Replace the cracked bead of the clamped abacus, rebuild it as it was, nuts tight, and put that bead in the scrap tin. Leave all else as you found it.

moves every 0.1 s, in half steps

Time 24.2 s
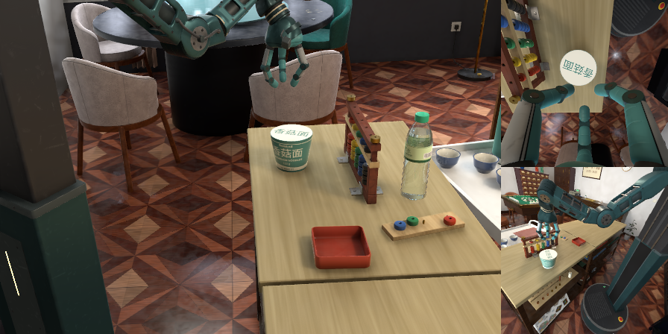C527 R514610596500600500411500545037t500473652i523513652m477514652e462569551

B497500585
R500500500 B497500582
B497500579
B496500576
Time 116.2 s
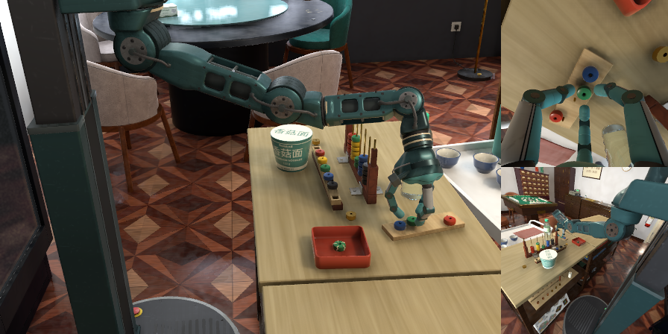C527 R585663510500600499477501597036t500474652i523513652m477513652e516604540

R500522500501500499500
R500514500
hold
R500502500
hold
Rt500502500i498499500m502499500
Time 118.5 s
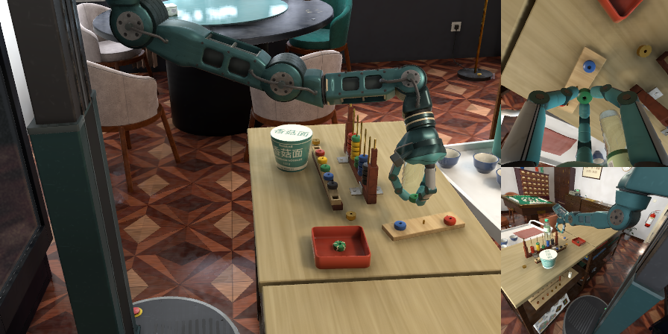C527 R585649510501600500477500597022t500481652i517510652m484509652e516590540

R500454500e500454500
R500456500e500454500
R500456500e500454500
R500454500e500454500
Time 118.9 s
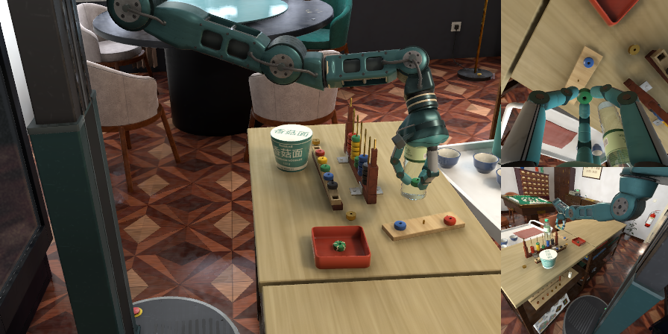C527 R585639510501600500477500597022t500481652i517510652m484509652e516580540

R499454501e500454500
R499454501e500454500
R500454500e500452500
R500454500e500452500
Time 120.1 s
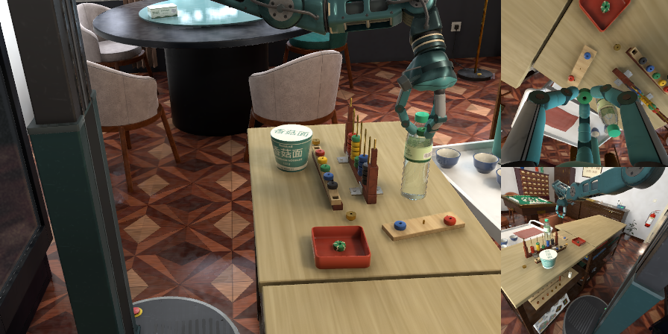C527 R585610510501600500477500597022t500481652i517510652m484509652e516550540

R500470500e500458500
R499482499e501474499
R500492500
R500498500
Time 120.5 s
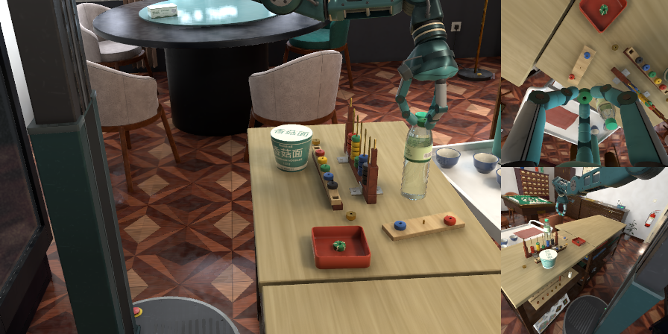C527 R585606509501600500477500597022t500481652i517510652m484509652e516544540

hold
hold
hold
R492498525
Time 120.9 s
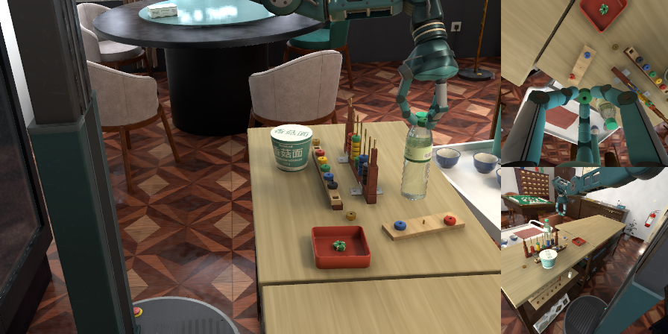C527 R585606510501600500477500597022t500481652i517510652m484509652e516545540

R483500551500498503500
R475512579500490503500
R473520595499484501500
R469530605500482500500
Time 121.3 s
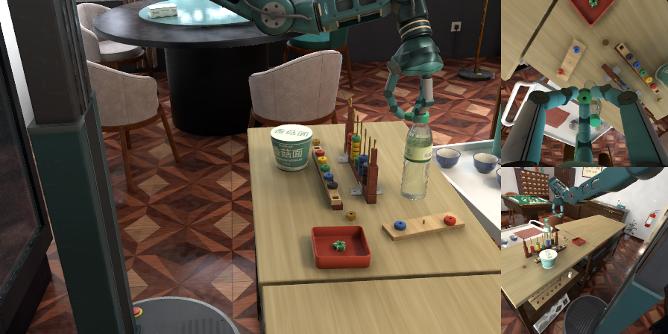C527 R581608524500600500471500596021t500481652i517510652m484509652e511559548

R469532605500484500500
R469534602501484501500
R471532600501484501500
R469532602501484501500
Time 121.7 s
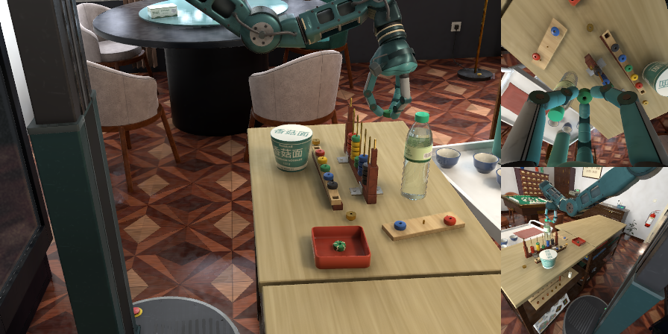C527 R575614545500600500460500592021t500481652i517510652m484509652e503570559

R471534603500484500500
R472536602500482500500
R472536596501482501500
R476532578501488501500
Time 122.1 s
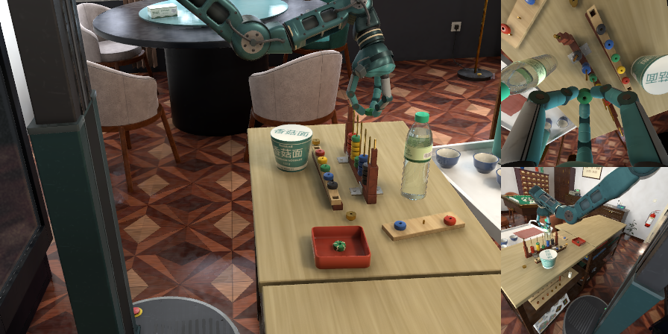C527 R568622567500600499449500586021t500481652i517510652m484509652e496576568

R483526554
R492516528t500503499i495496497
hold
hold
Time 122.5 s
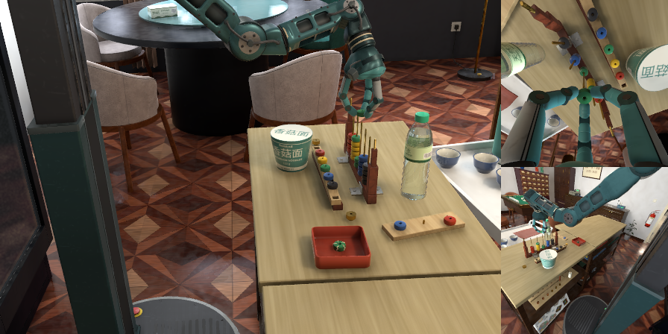C527 R566625574499600500447500585021t500480652i517510651m484509652e494577572

hold
hold
hold
R501510499
R503520500
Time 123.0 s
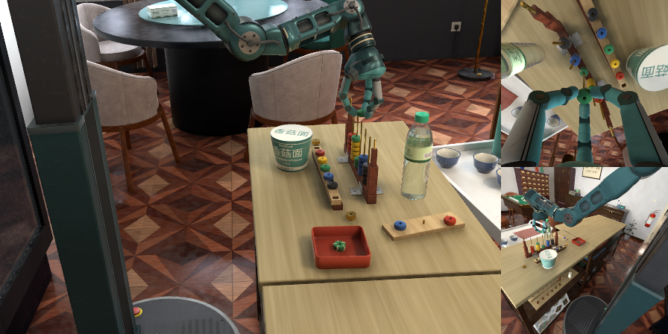C527 R566626574499600500447500585021t500480652i517510651m484509652e494577571

R501524499
R500522500i495496498m505496498
R500530500i495496498m505496498
R500540500i495496498m505496498
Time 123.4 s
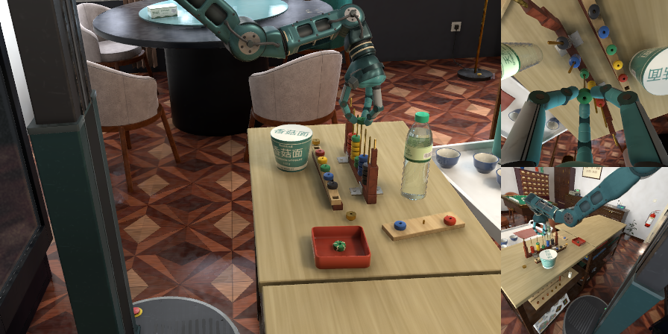C527 R567631574499600500447500585022t500480652i517510652m484509652e494577571

R500554500i495496497m505496497
R500564500i495495497m505496497
R500568500i495495497m505496497
R500566500i495496498m504496498
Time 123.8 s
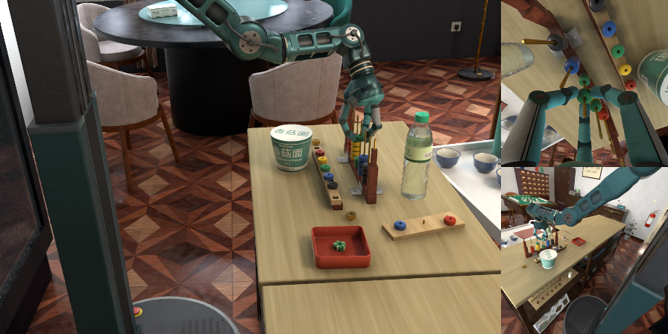C527 R566644574499600500447500585021t500480652i517510651m484509652e495576572

R500560500i495496498m504496498
R500548500i495496498m504496498
R500528500i495495497m504496497
Ri495495497m504496497
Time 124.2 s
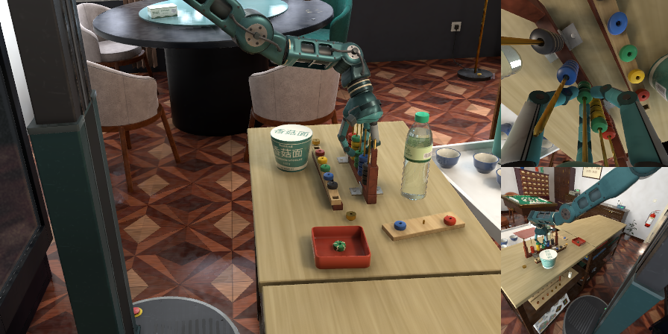C527 R566654574499600500447500585021t500480652i517510652m484509652e498573572

Ri495495497m504496497
Ri495495498m504496498
Rt500502499i497497498m503497498
Rt500501500i499499500m501499500
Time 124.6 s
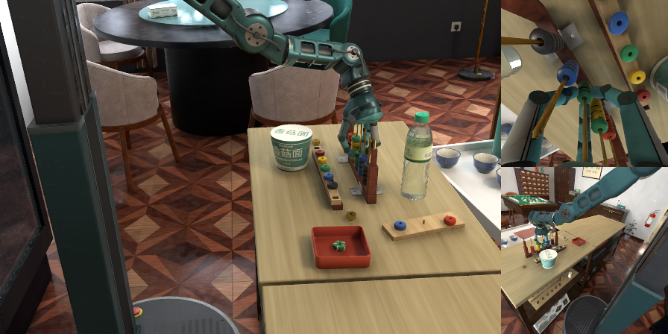C527 R566654574499600500447500585022t500480652i517510652m484509651e498573572

Rt500499500i501500500m499500500
Rt500499500m499501500
Rt500498500i501501500m499501500
hold
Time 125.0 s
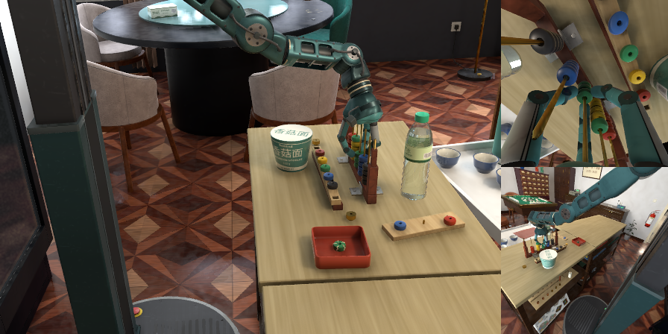C527 R567654574499600500447500585025t500479652i518510652m482510651e498573572

R500498500
R500482500m499501500
R500464500t500499500i501501500m498501500
R500442500m498501501
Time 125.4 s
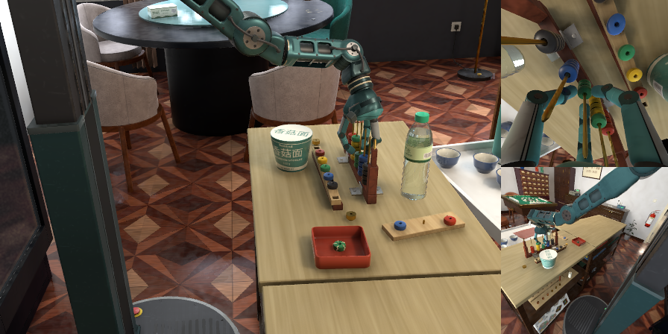C527 R567651574499600500447500585027t500478652i519511652m481511651e496575572

R499426499i502501500
R499418499
R500418500t500499500m499500500
R501424501500500500500
